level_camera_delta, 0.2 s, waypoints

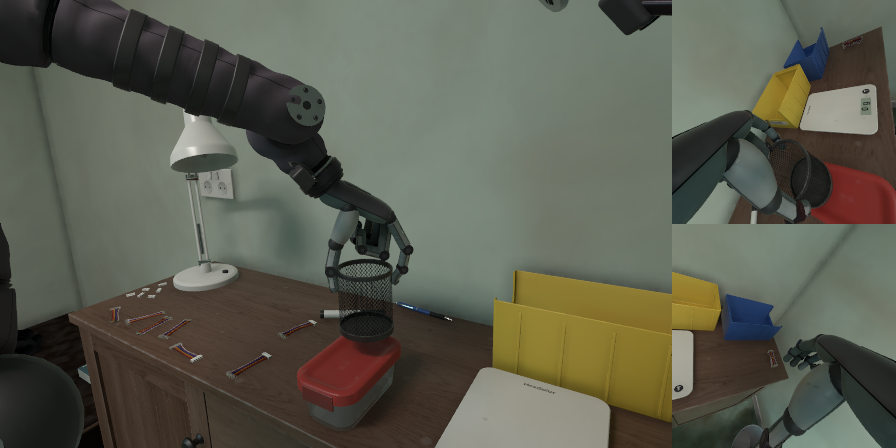R 258 110 178, 0 100 0, 98 0 18, 114, tips 15 -24 137, 21 109 141, 4 109 141, -13 110 136, -28 111 118. L 36 223 559, 1 100 1, -99 1 -16, 50, tips 15 5 140, 15 -82 139, 7 -38 66, -10 -37 57, -23 -36 52. Camera 1198, -1 24 97, 100 4 0

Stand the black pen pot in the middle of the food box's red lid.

R500500500500500500500 L478512474499507501485t501486501i501512499m500500500r500500500l500500500
